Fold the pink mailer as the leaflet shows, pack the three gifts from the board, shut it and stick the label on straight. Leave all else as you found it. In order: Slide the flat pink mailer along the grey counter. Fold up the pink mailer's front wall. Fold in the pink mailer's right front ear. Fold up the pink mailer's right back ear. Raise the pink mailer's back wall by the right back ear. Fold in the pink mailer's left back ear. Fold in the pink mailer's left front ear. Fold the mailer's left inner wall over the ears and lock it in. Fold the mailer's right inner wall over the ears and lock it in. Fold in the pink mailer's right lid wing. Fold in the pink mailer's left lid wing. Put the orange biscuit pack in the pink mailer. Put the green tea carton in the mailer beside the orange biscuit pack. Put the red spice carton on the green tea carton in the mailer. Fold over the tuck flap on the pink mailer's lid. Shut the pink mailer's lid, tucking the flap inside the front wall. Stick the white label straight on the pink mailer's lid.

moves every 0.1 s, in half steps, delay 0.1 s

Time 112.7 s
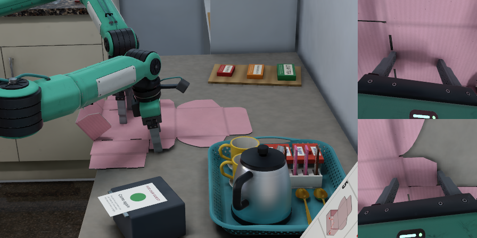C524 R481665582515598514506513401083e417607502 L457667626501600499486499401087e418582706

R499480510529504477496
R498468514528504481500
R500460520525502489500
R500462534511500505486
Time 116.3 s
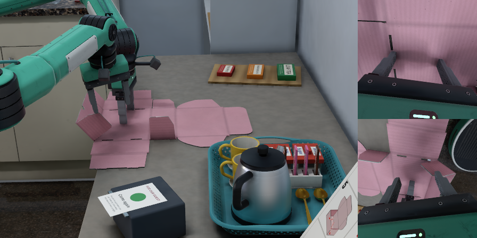C524 R450643588506597524404512473072e412598491 L458668626501600499486499401087e418582706

R464514500503534508500
R482526500501530508500
R498534502501522506500
R522528501502512504500
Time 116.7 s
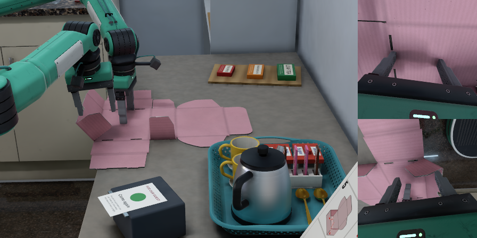C524 R443647588506597524400507497072e409599487 L458668626501600499486499401087e418582706

R544514499
R552506500e512496517
R554504500498500500503
R560488501
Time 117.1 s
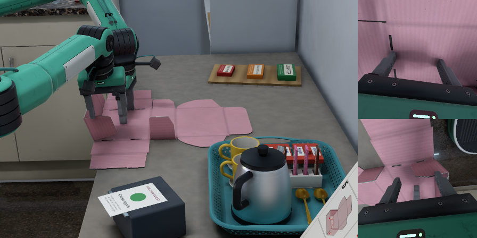C524 R452649588505597525400505500074e411600489 L458668626501600499486499401087e418582706

R568472500500498502521
R583478499499498510500
R593494499500500516514
R580504501500500518500
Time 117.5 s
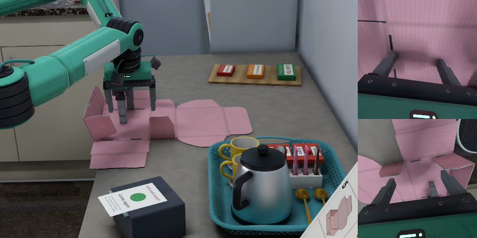C524 R468645588499597524400499500106e415599496 L458668626501600499486499401087e418582706

R558508501500500518500
R528522501500500516500
R506542501499502512500
R498560500499500508500
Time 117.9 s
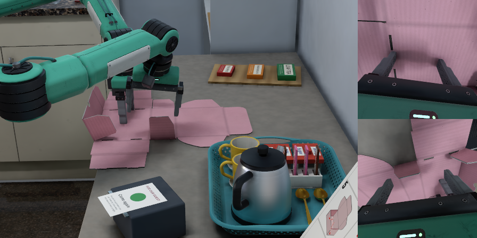C524 R478648588486596524401486500109e420601508 L458668626501600499486499401087e418582706

R498568500500500504500
R498546498
R498518500
hold
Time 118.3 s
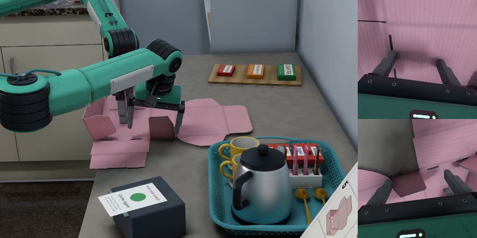C524 R478659588484596524401483500110e420607509 L458668626501600499486499401087e418582706

hold
R491478505
R483458510500498502500 L496538504
R469452508
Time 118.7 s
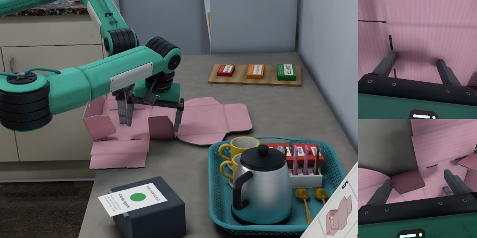C524 R477656588484596524401484500110e420606509 L457668626501600499486499401087e418582706

R457460505 L496540504
R447468502502500504500
R446474500501500506500
R444484500
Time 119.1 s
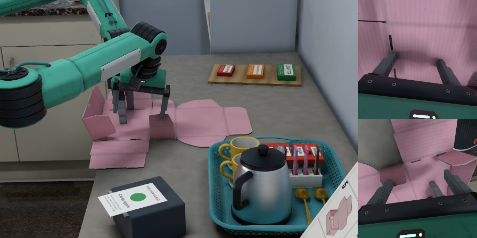C524 R468648589483595524402482500109e419602505 L457668626501600499486499401087e418583706

R444494500499500506500
R448506500499500506500e490500479
R458514501
R474520501501498492500
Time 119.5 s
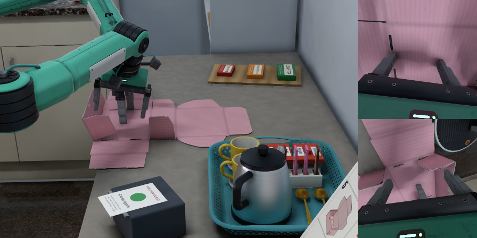C524 R456647589480595524402479500109e416602499 L457668626501600499486499401087e418582706

R488520501500498480490
R500512500500500484500
R508508499501500494492
R510512499
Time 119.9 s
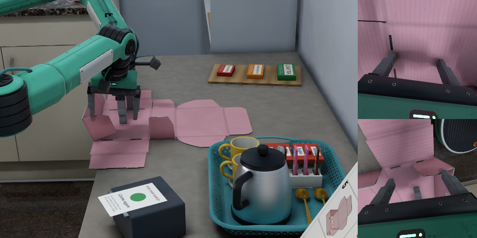C524 R453650589489596524401489499092e414602495 L457668626501600499486499401087e418582706

R510512501500500498491
R510512501499500494500
R510512501499500492492
R510514501499500490500
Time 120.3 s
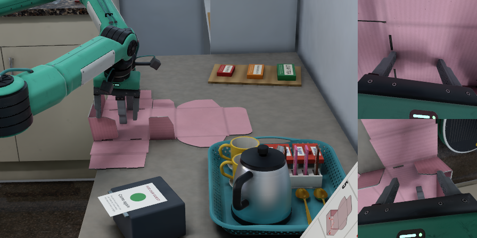C524 R455650589491597524400491499074e414603495 L457668626501600499486499401087e418582706

R508514501499500488491
R504516500499500490500
R506518503499500492500
R506520503
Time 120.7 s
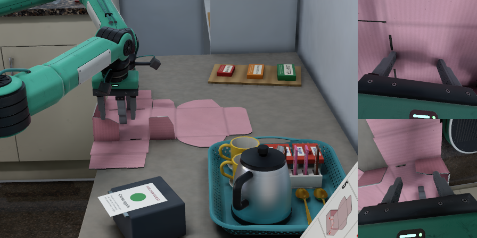C524 R456651589497597525400497499066e414603494 L457668625501600499486499401087e418583706

hold
hold
R506502497500502498513
R509484491500502500537
